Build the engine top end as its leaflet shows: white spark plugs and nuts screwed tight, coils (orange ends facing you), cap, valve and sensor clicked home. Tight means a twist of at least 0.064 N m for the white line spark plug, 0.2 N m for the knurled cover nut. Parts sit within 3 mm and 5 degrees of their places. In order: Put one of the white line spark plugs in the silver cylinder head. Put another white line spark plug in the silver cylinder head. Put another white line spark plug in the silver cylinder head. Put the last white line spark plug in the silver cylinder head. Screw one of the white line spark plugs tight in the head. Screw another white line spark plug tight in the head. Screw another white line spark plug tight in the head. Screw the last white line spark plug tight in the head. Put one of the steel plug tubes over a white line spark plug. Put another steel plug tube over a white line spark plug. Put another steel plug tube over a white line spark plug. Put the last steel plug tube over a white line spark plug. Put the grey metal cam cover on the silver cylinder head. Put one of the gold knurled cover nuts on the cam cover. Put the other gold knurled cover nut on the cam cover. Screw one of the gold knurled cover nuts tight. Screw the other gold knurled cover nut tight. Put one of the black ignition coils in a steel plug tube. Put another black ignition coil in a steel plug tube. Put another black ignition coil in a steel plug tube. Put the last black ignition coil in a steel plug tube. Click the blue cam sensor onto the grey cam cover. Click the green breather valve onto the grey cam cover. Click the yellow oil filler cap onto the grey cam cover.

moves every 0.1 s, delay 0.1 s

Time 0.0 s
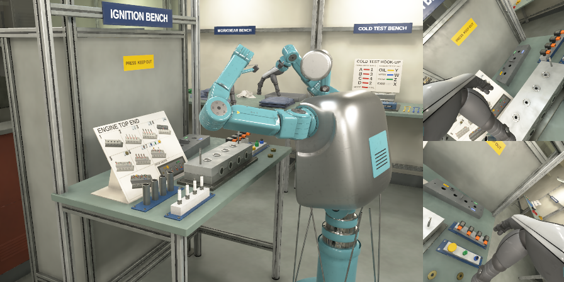C514 R573564739500600500425500566096t515488623i521606624m504606625e639560754 L512562639500600500575500434096t515512623i521394624m504394625e504560573

hold
Lm500502500
Li498500500m500519499
Li496500500m500544485
Li495500500m501555462
Lm502542456
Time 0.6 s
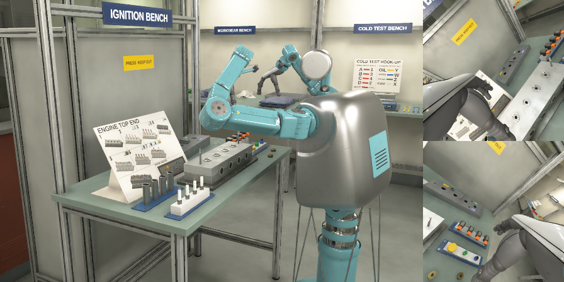C514 R573564739500600500425500566096t515488623i521606624m504606625e639560754 L512562639500600500575500434086t515512623i518395624m504427618e504560573

Li498500500m502518468
hold
Lm500501493
hold
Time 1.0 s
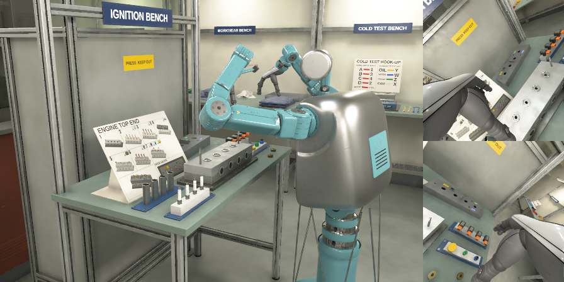C514 R573564739500600500425500566096t515488623i521606624m504606625e639560754 L512562639500600500575500434072t515512623i516395624m506456578e504560573

hold
Ri501500500 Lm500500499
Ri502500500m501500500
Rm502500500
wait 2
Ri501500500
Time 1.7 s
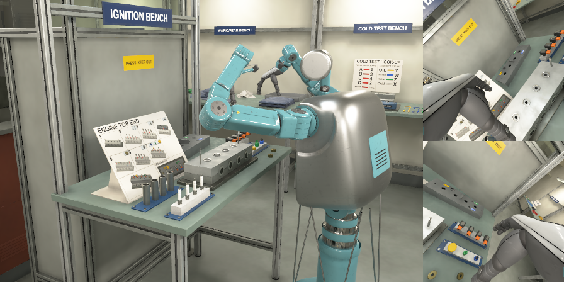C514 R573564739500600500425500566096t515488623i524605624m506606625e639560754 L512562639500600500575500434072t515512623i516394624m506456575e504560573

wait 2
R500498500 L500498500
R501494499e501495499 L501494499e501495499
R501489499e502490497 L501490499e503490498
R501484499e502486496 L501485499e504486498
R501481499e502483495 L501481499e504482499
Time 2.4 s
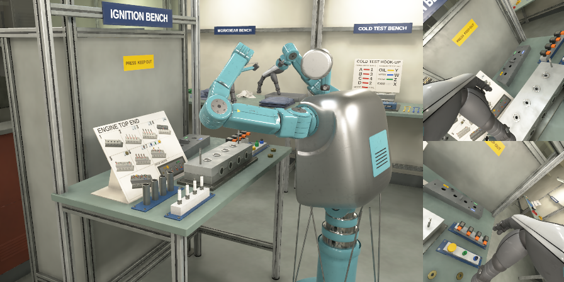C514 R573561739500600500425500566096t515488623i524605624m506606625e640558753 L512560639500600500575500434072t515512623i516394624m506456575e504557573

R500478500e501482494 L500477500e504480501
R500473500e500478493 L500473501e504477502
R501472499501500501500e500477493 L501473500501500501500e504477501
R500475500e501478494 L500475499e504478500
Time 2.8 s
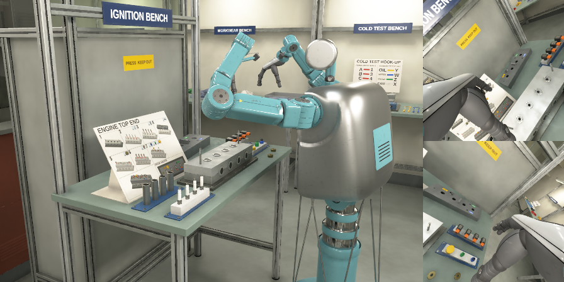C514 R573551738500600500425500566096t515488623i524605624m506606625e640549751 L513550639500600500575500433072t515512623i516394624m506456575e506549573

R500480500500500500500e501481495 L500479500e504481500
R500482501e501483495 L500482500e503482500
R500478500e501480495 L500479500e504480500
R500480499e501481495 L500480500500500500500e503481500
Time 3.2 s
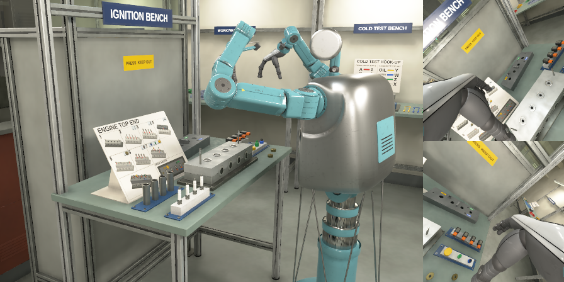C514 R573541739499600500425499566096t515488623i524605624m506606625e640541748 L513540639499600501575501433072t515512623i516394624m506456575e508540573

R500480500e501481495 L500480500e503481500
R499479501e502480495 L500479500e504479500
R500478500e501479495 L500478500e504478500
R500478500e501479495 L500478500e504478500
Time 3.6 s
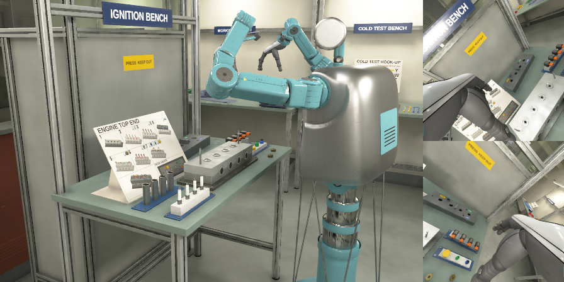C514 R573532738499600500425499566096t515488623i524605624m506606625e641532746 L513531639500600501575501433072t515512623i516394624m506456575e509532573

R500478500e501478495 L499478500e503478499
R499477500e501478495 L499477501e503478501
R499478500e500478495 L500477500e503478500
R500478501e500479496 L500478500e503478500
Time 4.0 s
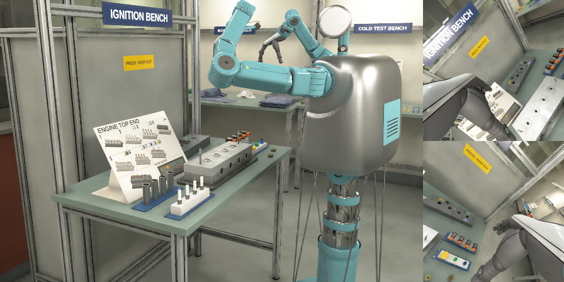C514 R573522738499600500425499566096t515488623i524605624m506606625e641523744 L513521639500600501575501433072t515512623i516394624m506456575e511522573

R500482501e501483497 L500482500e502482500
R500482501e500483497 L500482501e502482501
R500482500e500484497 L500482501500500500500e502482501
R500482500e498483496 L499482500e502482501
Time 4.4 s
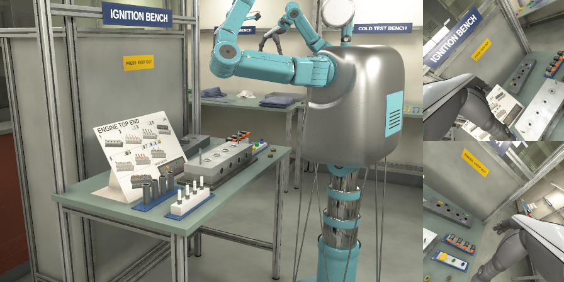C514 R573514739499600500425499566096t515488623i524605624m506606625e641515743 L513513639500600501575501433072t515512623i516394624m506456575e512514573

R499480500e499482496 L499480500e502481501
R499480500e499481497 L500480500e502479500
R500484500e499485497 L500483500e502482499
R500488501500500499500e499488498 L499488500e501485497
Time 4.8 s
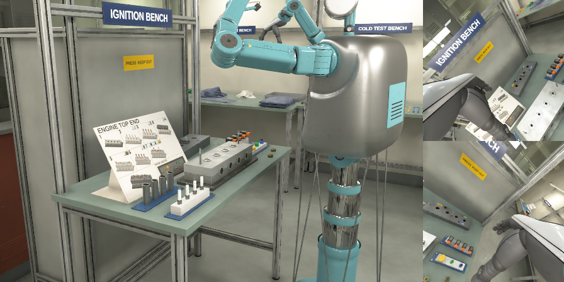C514 R573505739499600500425499566096t515488623i524605624m506606625e641507741 L513504639500600500575500433072t515512623i516394624m506456575e513506573

R500492501 L499492501e501490500
R499498500 Le501495500
hold
L500500500
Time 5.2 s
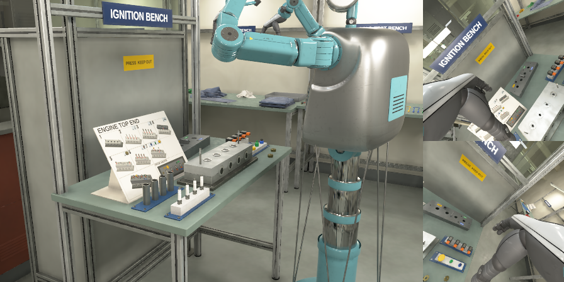C514 R573502739500600500425500566096t515488623i524605624m506606625e641504741 L512501639500600500575501433072t515512623i516394624m506456575e513502572

hold
hold
B501501501
B509504507
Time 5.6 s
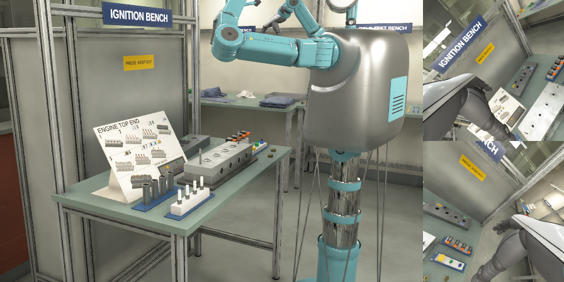C514 R573502739500600500425500566096t515488623i524605624m506606625e641504740 L512501639500600501575501433072t515512623i516394624m506456575e513502572

B522509518
L496501501499500499500 B534514530
B544519539
L496501500 B550522543
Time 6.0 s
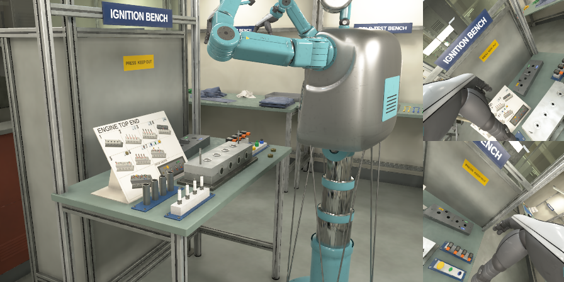C514 R559502738500600500422499562096t515488623i524605624m506606625e625504744 L504501636499600500578500438072t515512623i516394624m506456575e507502569

B551523543
B546521540
B538517534
B527512524
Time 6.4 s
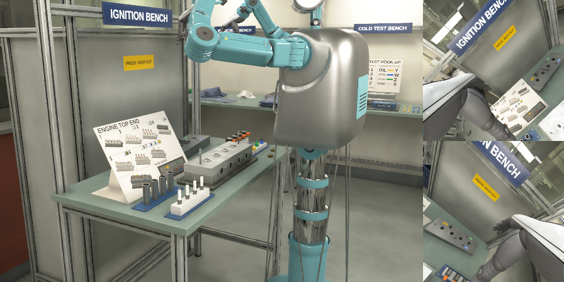C514 R519502734500600500414500551096t515488623i524605624m506606625e586504748 L478501625500600500586500448072t515512623i516394624m506456575e492502559

B514506512
hold
hold
hold
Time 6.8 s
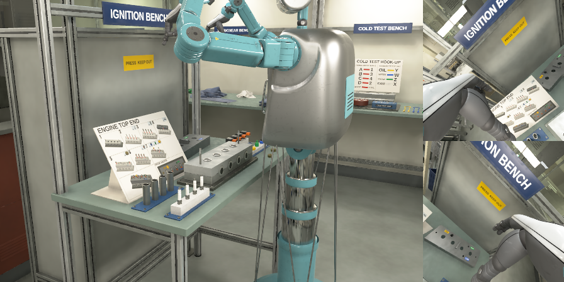C514 R505502731500600500412500547096t515488623i524605624m506606625e572504748 L469501620501600500588499452072t515512623i516394624m506456575e486502555

hold
hold
hold
hold
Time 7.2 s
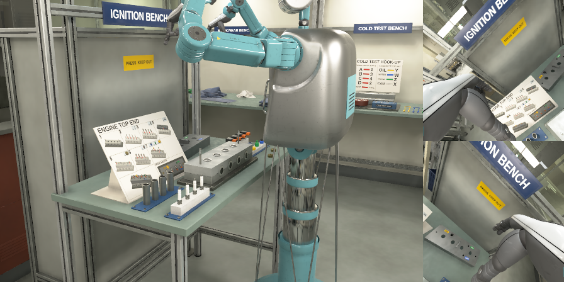C514 R506502731500600500412500547096t515488623i524605624m506606625e572504748 L470501620500600500588500452072t515512623i516394624m506456575e487502555

hold
hold
R501502500500499500500 L498503500
R511511503500496500500e516504511 L493515499500497500500t500494501i500506501e503503489
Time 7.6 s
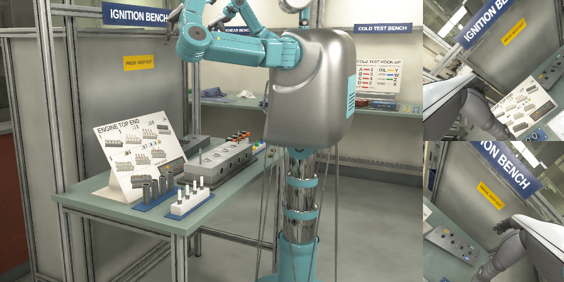C514 R507502731500600500412500547096t515488623i524605624m506606625e572504748 L471501620500600500588500452072t515512623i516394624m506456575e487502555

R523521506500491500500e535508522 L487529497500495500500t500489501i500511501e507503478
R532530508500488500500e551510527 L483540496500493500500t500488501i500512501e511510476
R536535509499486500500e558513525 L480546496500492500500t500487500i500512500e509516480
R538537509499485500500e559519519 L478549495500491500500t500488500i500513500
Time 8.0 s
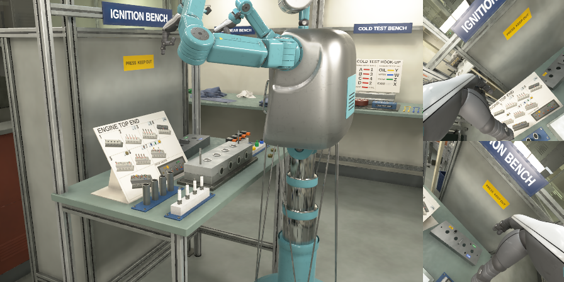C514 R515510733500600501407499537096t515488623i524605624m506606625e585507756 L466512619500600499591500458057t515502624i516405625m506456575e489504549

R538538509499485499500e559520513 L480550494500491500500t500487500i500513500
R538538509499485499500e559519507 L485551493501491501500t500487500i500513500
R538537509499485500500e564514502 L490551491501491501500t500488500i500512500
R538537509500485500500 L496552489500491500500t500490500i500512500
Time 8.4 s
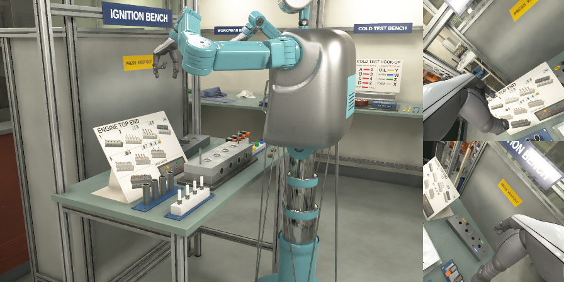C514 R531526737500600500401500516096t515488623i524605624m506606625e611515762 L457533617500600500596500471034t515487624i516421625m506456575e492512542

R538536510500485499500 L502552487500491500500t500491500i500510500
R538537510500485499500 L508551485500491500500t500492500i500504500
R538537509499485500500 L513549484500491500500t500497500i499503500
R538536509499485500500 L517548484500491500500t500497500
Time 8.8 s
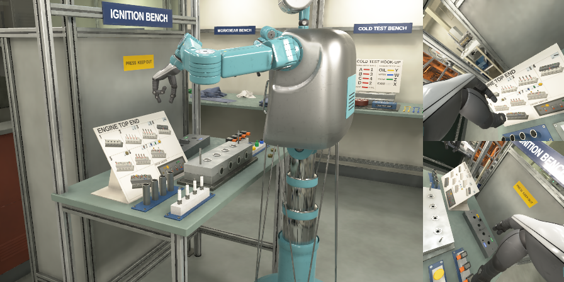C514 R547542741500600501400500494096t515488623i524605624m506606625e639512758 L458556612500600500599500484016t515476624i516433625m506457575e497519536

R537536509500485500500 L521546483500491500500t500494498i500508498m500500499
R537537510500486500500 L525544482500491500500t500498500i500501500
R537537510500486500500 L529541481500491500500t500494499i501506499
R538537510500485500500 L531539481500491500500t501488497i502512497m500500497
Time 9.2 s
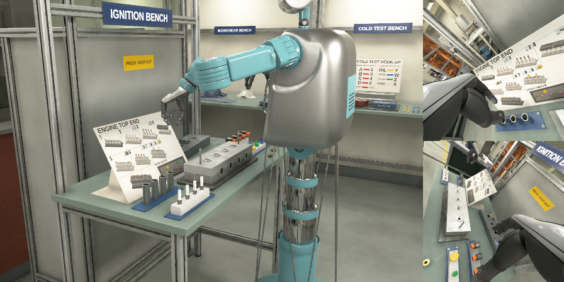C514 R563558744500600500404500472096t515488623i524605624m506606625e656499749 L466576604500600500600500497009t515471624i516437624m506457574e502523531

R537536509500485500500 L532539481500492500500t500502500i500497500m500500501
R532532508500486500500 L533539481500492500500
R526526506500488499500 L532538482500491500500t499508502m500500502
R516514504 L529538483499492500500
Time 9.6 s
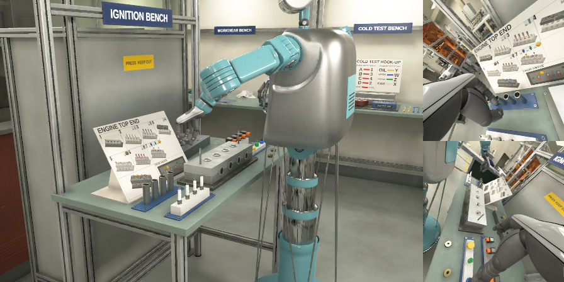C514 R579573748499600499412499453096t515488623i524605624m506606625e661496745 L480592596500600501600500510007t516469623i516438624m506457574e507527527

R505505501 L524538486499493500500i499499501
L516533491
L507527496
L502515498
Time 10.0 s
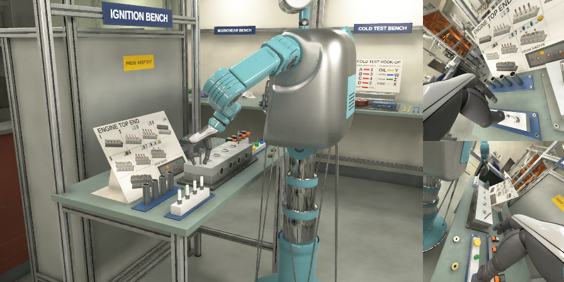C514 R583577749500600500414500448096t515488623i524605624m506606625e661497744 L490608590499600500598501519012t515472624i515434626m506457574e510534527

L501505500
L500500500
hold
hold
hold
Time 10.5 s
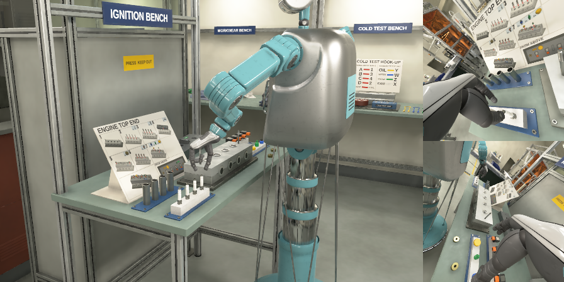C514 R582577749500600500414500448096t515488623i524605624m506606625e661497744 L491612590500600500598500519012t515472624i515434626m506457574e510536527

L500511499
L501521499500499500500
L501524499
L501520500
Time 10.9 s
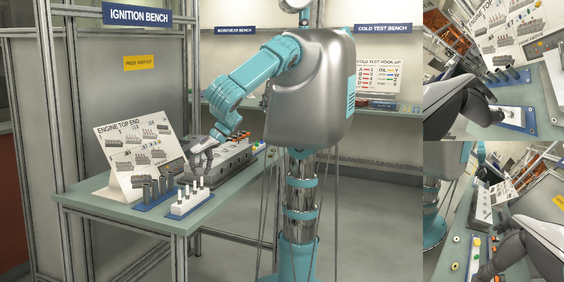C514 R582577749500600500414500448096t515488623i524605624m506606625e661497744 L491618589500600500598500520012t515472624i515434626m506457574e510538528

L500512500
hold
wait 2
Lt500495500i500506500
hold
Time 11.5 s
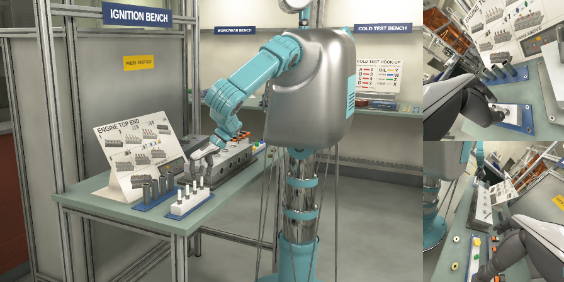C514 R582577749500600500414500448096t515488623i524605624m506606625e661497744 L491622589500600500598500520012t515472624i515434626m506457574e511541530

Lt500495500i501507500
Lt500496500i501507500
Lt500496500i501507500
Lt500496500i501507499
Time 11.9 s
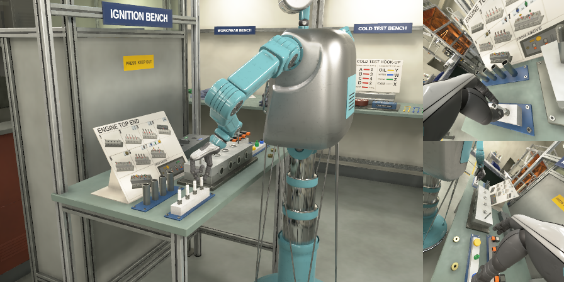C514 R582577749500600500414500448096t515488623i524605624m506606625e661497744 L491622589500600500598500520003t515467624i516441626m506457574e511541529

Lt500499499i500504498
Lt501494498i501507497m500500498
Lt501490496i502509496m500500497
Lt501488497i502510497m500500497
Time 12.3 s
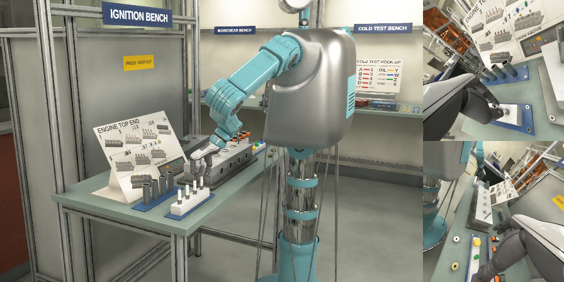C514 R582577749500600500414500448096t515488623i524605624m506606625e661497744 L491622589500600500598500520001t515467624i516445625m506457574e511541529

Lt501489497m500500497
L500498500t501490497m500500497
L500493500i501511496m500500497
L500485500m500500497e496489497
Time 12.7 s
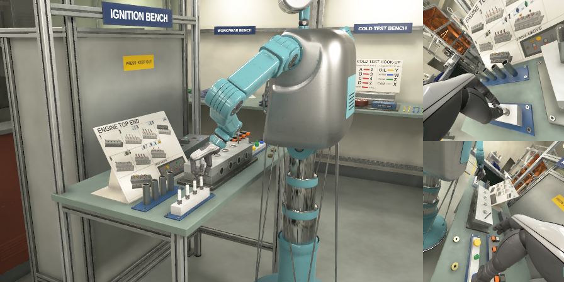C514 R582577749500600500414500448096t515488623i524605624m506606625e661497744 L491622589500600500598500520000t515465624i517445626m506456570e511541529

L500480500e497488496
L499478501i502510496m500500497e498488495
L498478504500501499500
L494478510500503498500m500500497
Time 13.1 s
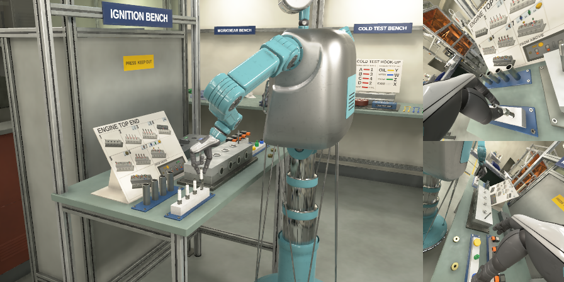C514 R582577749500600500414500448096t515488623i524605624m506606625e661497744 L491614589500600500598500520000t515465624i516445626m506456567e510536528

L486478519500505497500
L478479531501508496500
L475480540501511496500m500499498
L477482545501512495500
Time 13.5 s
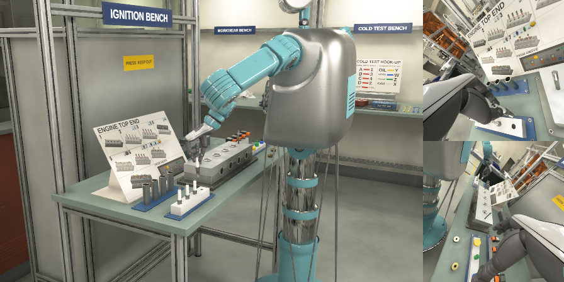C514 R582577749500600500414500448096t515488623i524605624m506606625e661497744 L485605597504600500599496513000t516465624i517445625m506456564e506534530

L483485549500512495500
L491488552500512495500
L500492553499512495500e479511544
L507497553499511495500e482511547
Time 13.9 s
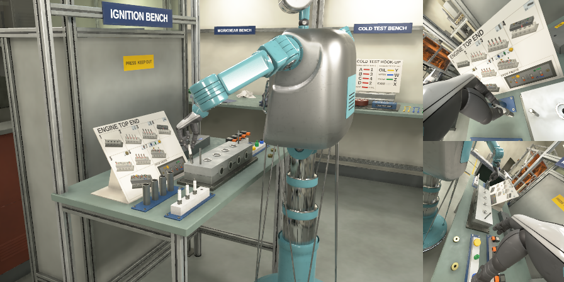C514 R582577749500600500414500448096t515488623i524605624m506606625e661497744 L479598618511599499599489495000t516465624i517445625m506455563e498539544

L511499553499511495500e486511548
L513499553499511495500e490510549
L513500553499511496500e492507550
L513500553499511496500
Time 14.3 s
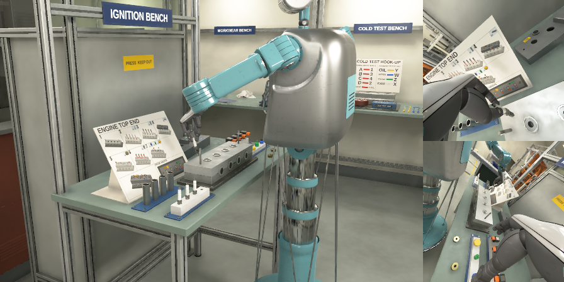C514 R582577749500600500414500448096t515488623i524605624m506606625e661497744 L483597641519598494596481479000t516465624i517445625m506455563e491543565

L513500553499511495500
L513499553499511495500
L514499553499511495500
L516500552499511495500
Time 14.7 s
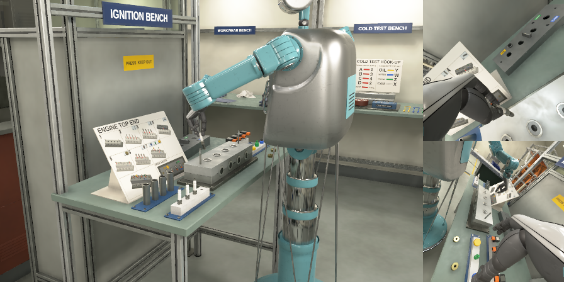C514 R582577749500600500414500448096t515488623i524605624m506606625e661497744 L489597663524596488589473464000t516465624i517445625m506455563e491545587

L520500550499512495500e510495547
L526500546499513495500e513494545
L534499539499513495500
R501500500 L543500531498513495500
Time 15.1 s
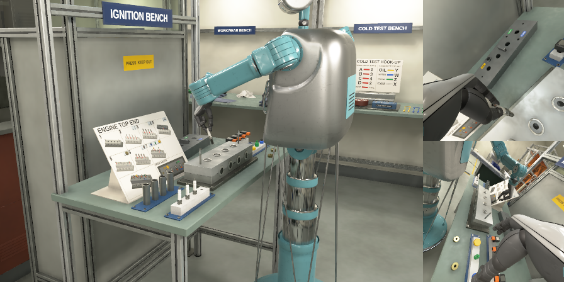C514 R582577749500600500414500448096t515488623i524605624m506606625e661497744 L498597684529594481579465450000t516465624i517445625m506455563e495543608

L544500522497511496500
L539500513498509497500e512498520
L526500506499506498500e505496511
L512499502e501497504
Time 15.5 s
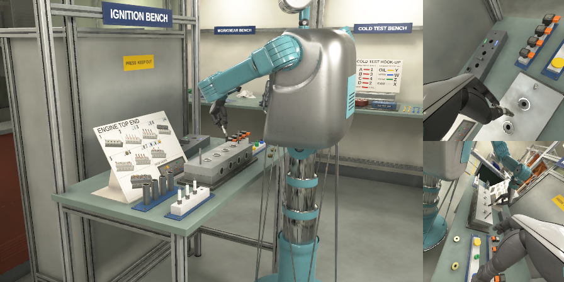C514 R583577749500600500414500448096t515488623i524605624m506606625e662497744 L516597694531591472568458439000t516465624i517445625m506455563e502543620

hold
hold
hold
L503506509e504496509
